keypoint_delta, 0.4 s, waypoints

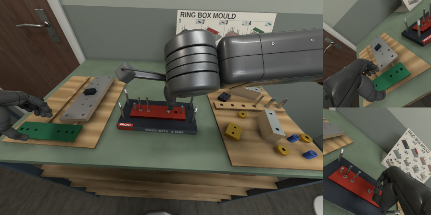R 34 263 269, 0 100 9, 6 -9 99, 0, tips 18 36 106, 19 52 108, 6 45 63, -10 43 56, -22 41 51. L -340 270 184, 1 100 0, -8 1 -100, 60, tips 15 -9 124, 21 -84 125, 4 -84 125, -12 -85 122, -28 -87 109. Base. Head -4 30. Camera 335, 2 73 69, 100 -2 0

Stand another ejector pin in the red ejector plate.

R500501500500501496500500504t501506498i501494497m500499501r500500500l501499501 L501500500499500496499500505t500500500i500500500m500500500r500500500l500500501 B500500500 E501500
